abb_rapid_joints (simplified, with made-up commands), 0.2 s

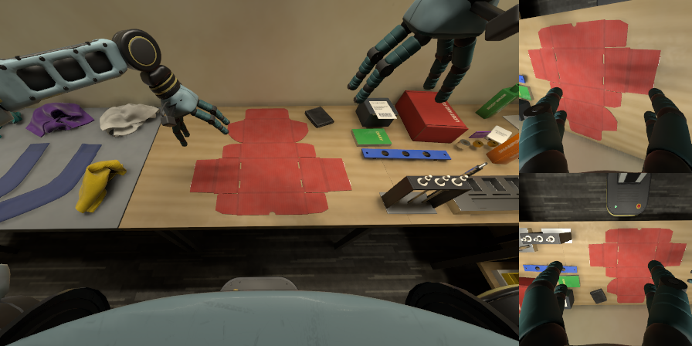R joints 154 47 -125 101 131 -99 -47, 407 -233 405, 0 0 -100, 0 100 0, 112, tips 19 -66 131, 19 66 131, -19 66 131, -19 -66 131. L joints 107 46 -107 92 116 -72 -49, 513 149 211, 0 -34 -94, 0 94 -34, 112, tips 19 66 131, 19 -66 131, -19 -66 131, -19 66 131. Torso joints 695. Base. Head -1 56. Camera 124 -1 583, 55 -1 -83, -1 -100 0
T_ROB_R: MoveAbsJ [153.8,47.4,-125.4,100.6,131.2,-99.5,-46.5], v10, fine, tool0;
T_ROB_R: g_MoveTo 111.7;
T_ROB_R: Set_thumb [18.6,-65.8,131.2];
T_ROB_R: Set_index [18.6,65.7,131.2];
T_ROB_R: Set_middle [-18.6,65.7,131.2];
T_ROB_R: Set_ring [-18.6,-65.7,131.2];
T_ROB_L: MoveAbsJ [107.2,46.3,-106.8,92.4,116.5,-71.7,-48.9], v10, fine, tool0;
T_ROB_L: g_MoveTo 111.7;
T_ROB_L: Set_thumb [18.6,66.1,131.1];
T_ROB_L: Set_index [18.6,-66.0,131.1];
T_ROB_L: Set_middle [-18.6,-66.0,131.1];
T_ROB_L: Set_ring [-18.6,66.1,131.0];
Set_torso [695.2];
Set_base [0.0,0.0,0.0];
Set_head [-0.8,56.2];

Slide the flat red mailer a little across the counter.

T_ROB_R: MoveAbsJ [148.9,49.3,-124.3,99.8,129.4,-96.8,-49.1], v100, fine, tool0;
T_ROB_R: g_MoveTo 96.0;
T_ROB_R: Set_thumb [18.6,-54.3,131.2];
T_ROB_R: Set_index [18.6,54.7,131.2];
T_ROB_R: Set_middle [-18.6,54.7,131.2];
T_ROB_R: Set_ring [-18.6,-54.7,131.2];
T_ROB_L: MoveAbsJ [106.6,47.1,-107.2,92.6,116.1,-71.1,-49.7], v20, fine, tool0;
T_ROB_L: g_MoveTo 95.8;
T_ROB_L: Set_thumb [18.6,54.5,131.1];
T_ROB_L: Set_index [18.6,-54.5,131.1];
T_ROB_L: Set_middle [-18.6,-54.5,131.1];
T_ROB_L: Set_ring [-18.6,54.6,131.1];
